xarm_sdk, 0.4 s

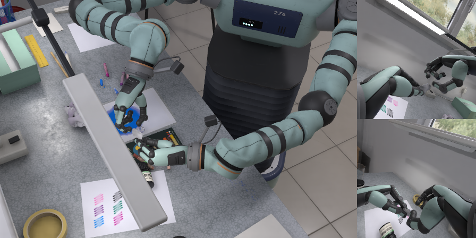R 646 -218 180, 30 26 -92, 87 -47 15, 7, tips 15 26 91, 15 54 92, 6 36 62. L 654 -201 156, -44 -87 -23, -86 48 -15, 0, tips 12 -37 105, 13 -46 106, 5 -38 53. Camera 1223 18 963, -62 -15 -77, -28 96 4
right.set_servo_cartesian([646.2, -217.9, 180.1, 170.4, -21.6, 64.9])
right.set_gripper_position(73)
right.move_thumb(14.8, 25.6, 90.6)
right.move_index(15.0, 53.7, 91.8)
right.move_middle(5.5, 36.4, 62.2)
left.set_servo_cartesian([654.3, -201.0, 155.7, -146.2, -73.9, -151.7])
left.set_gripper_position(0)
left.move_thumb(11.9, -36.8, 105.2)
left.move_index(13.5, -46.0, 106.2)
left.move_middle(5.1, -38.0, 53.0)

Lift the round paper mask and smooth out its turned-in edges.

right.set_servo_cartesian([646.9, -211.2, 168.6, 170.5, -21.6, 64.9])
right.set_gripper_position(69)
right.move_middle(5.5, 36.6, 61.6)
left.set_servo_cartesian([654.4, -201.2, 155.6, -146.3, -73.9, -151.7])
left.move_thumb(17.4, -71.5, 85.4)
left.move_index(21.6, -10.5, 84.1)
left.move_middle(5.1, -38.0, 52.9)
